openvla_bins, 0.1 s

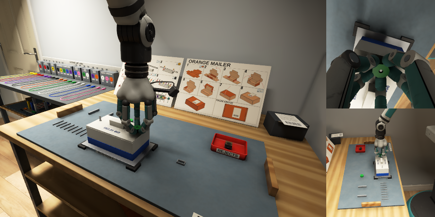R -75 54 462, -5 92 38, -89 13 -44, 19, tips 0 -17 146, 17 -6 146, 11 14 146, -10 15 146, -17 -5 146. Base. Camera 338, 5 -92 -38

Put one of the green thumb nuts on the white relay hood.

127 128 128 125 165 143 7 128 128 128 128 128 128 128 128 128 128 128 128 128 128 128 128 128 128
